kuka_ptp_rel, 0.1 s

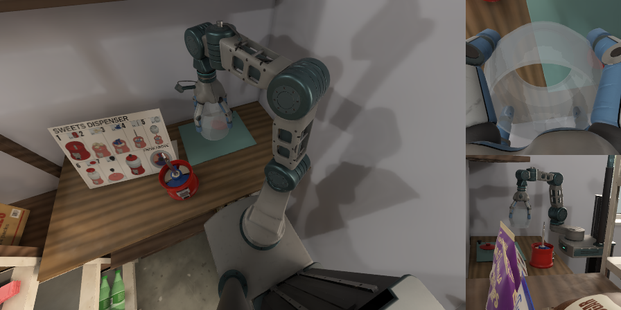R joints 50 -75 5 88 1 86 82, 483 20 272, 0 0 -100, 54 -84 0, 149, tips 0 -83 158, 84 0 158, 0 85 158, -85 0 158. Torso joints 587. Base. Camera 5 135 706, 51 -22 -83, -39 -92 0

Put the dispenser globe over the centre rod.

PTP_REL {A1 -2.79, A2 -0.18, A3 -1.22, A4 -1.85, A5 -1.94, A6 2.82, A7 4.13}
GRIP(134.3)
